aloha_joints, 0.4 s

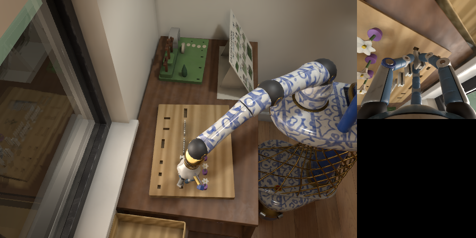R joints -44 68 -5 45 -4 57 40, 589 434 81, 23 2 -97, 97 8 23, 14, tips 0 -14 147, 13 6 147, -14 7 148. Torso joints 548. Base. Camera 485 1036 1299, 11 -60 -79, -99 -13 -4
[-0.768, 1.191, -0.081, 0.784, -0.077, 0.986, 0.697, 0.10, 0.000, -0.014, 0.147, 0.013, 0.006, 0.147, -0.014, 0.007, 0.148, 0.548, 0.000, 0.000, 0.000]

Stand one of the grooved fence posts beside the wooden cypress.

[-0.712, 0.964, -0.081, 1.073, -0.079, 0.919, 0.635, 0.00, 0.000, -0.014, 0.147, -0.003, 0.003, 0.139, 0.002, 0.006, 0.140, 0.548, 0.000, 0.000, 0.000]
